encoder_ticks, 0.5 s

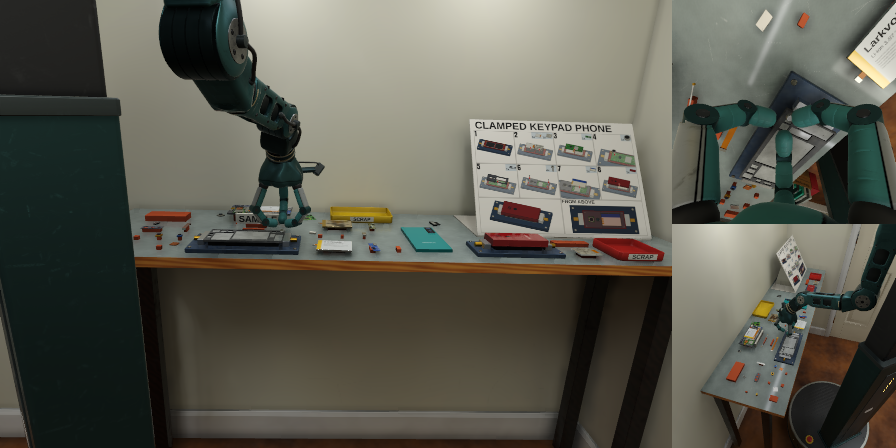R joints -35 -7 83 16 -38 156, 320 189 34, 0 0 -100, -65 -76 0, 19, tips 0 -18 137, 15 9 137, -15 9 136. Torso joints 833. Base. Camera -186 -543 296, 65 71 -28, 75 -67 3
1652,1967,2988,2229,1621,3820,19,0,-18,137,15,9,137,-15,9,136,833,0,0,2048

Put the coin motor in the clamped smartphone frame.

1655,1971,2968,2237,1634,3809,21,0,-18,137,16,10,137,-17,9,137,833,0,0,2048
